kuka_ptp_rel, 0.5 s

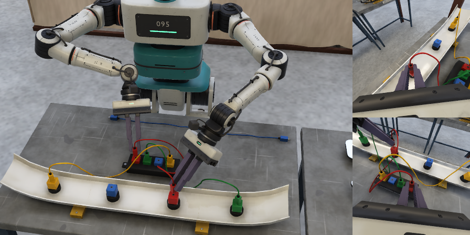R joints 95 29 -109 118 39 -68 91, 535 -46 82, 69 16 -71, 23 -97 0, 15. L joints 85 35 -90 70 96 -42 -13, 703 120 107, 51 -49 -71, -69 -72 0, 15. Torso joints 328. Base. Camera 1616 262 1192, -74 -11 -66, -13 99 -2

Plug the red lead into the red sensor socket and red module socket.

R: PTP_REL {A1 -1.68, A2 -0.30, A3 -0.63, A4 -0.69, A5 -2.03, A6 0.37, A7 0.64}
R: GRIP(0.0)
L: PTP_REL {A1 -1.43, A2 -0.38, A3 0.10, A4 -0.77, A5 -0.13, A6 0.86, A7 -0.73}
L: GRIP(0.0)
